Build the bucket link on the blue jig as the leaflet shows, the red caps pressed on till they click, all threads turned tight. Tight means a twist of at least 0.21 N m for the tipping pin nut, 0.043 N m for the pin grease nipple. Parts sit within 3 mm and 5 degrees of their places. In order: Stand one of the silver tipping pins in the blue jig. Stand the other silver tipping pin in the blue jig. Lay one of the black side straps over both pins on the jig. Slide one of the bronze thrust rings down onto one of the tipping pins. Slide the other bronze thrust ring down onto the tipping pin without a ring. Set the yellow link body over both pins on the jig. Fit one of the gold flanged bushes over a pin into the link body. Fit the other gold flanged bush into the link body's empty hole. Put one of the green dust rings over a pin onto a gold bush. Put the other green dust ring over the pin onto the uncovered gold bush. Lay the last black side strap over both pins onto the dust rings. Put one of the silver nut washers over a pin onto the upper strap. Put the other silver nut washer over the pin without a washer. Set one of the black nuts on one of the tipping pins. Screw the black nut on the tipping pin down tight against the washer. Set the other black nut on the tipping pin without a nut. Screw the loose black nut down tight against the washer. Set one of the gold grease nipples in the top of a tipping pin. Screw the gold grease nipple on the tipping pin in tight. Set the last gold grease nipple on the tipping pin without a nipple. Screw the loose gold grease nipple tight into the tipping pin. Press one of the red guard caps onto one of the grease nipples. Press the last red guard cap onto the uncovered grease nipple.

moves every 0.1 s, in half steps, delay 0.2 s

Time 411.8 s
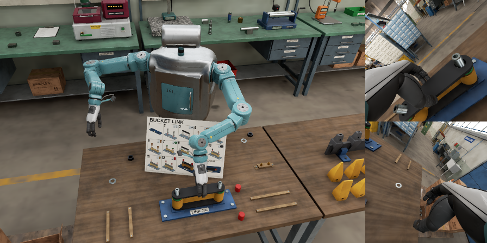C539 R390732518500600500477499403057t515511624i524583626m507583625e369691610 L523752439500600499477501597043t515483624i524425625m507425625e574696510

L497494497
L500494497
hold
L500494500
L499496501
hold
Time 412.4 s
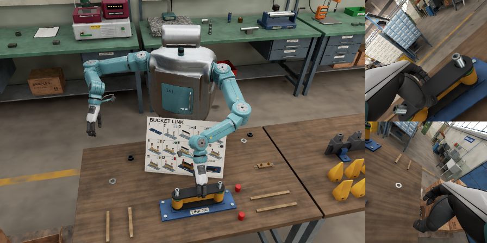C539 R390732518500600499477499403057t515511624i524583626m507583625e369691610 L523752438500600499478501597043t515484624i524425625m507425625e574696510

L499494501
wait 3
L501496501
L501498501500500503500
hold
hold
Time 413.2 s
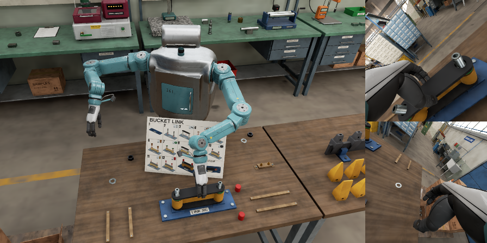C539 R390732518500600500477499403057t515511624i524583626m507583625e369691610 L523753438499600499478501597043t515484624i524425626m507425625e574696510

hold
L500498500t504468491i498515497m499517494
Lt501489498i499505499m500506498
Lt500501500i500499500m500499500
Lt500501500i500499500m500499500
Lt500501500i500498500m500498500
Lt500501500i500497500m500498500
Lt500505500i500494500m500494500
